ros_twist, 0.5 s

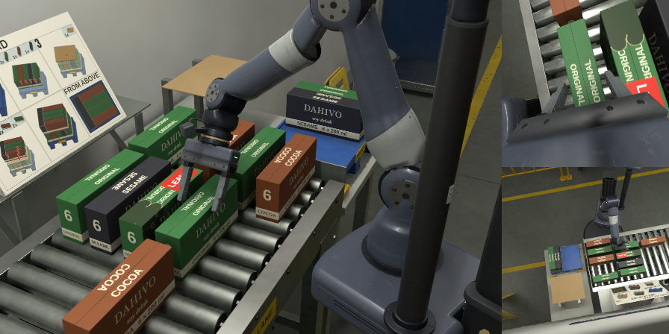R 404 249 984, -19 52 -83, 94 34 0, 73. Base. Camera -423 886 1699, 62 -59 -52, -69 -73 0

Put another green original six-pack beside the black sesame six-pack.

twist: {linear: {x: -0.004, y: 0.009, z: -0.047}, angular: {x: 0.00, y: 0.00, z: 0.00}}
gripper: {position: 0.073}
cmd_vel: {linear: {x: 0.000, y: 0.000}, angular: {z: 0.000}}
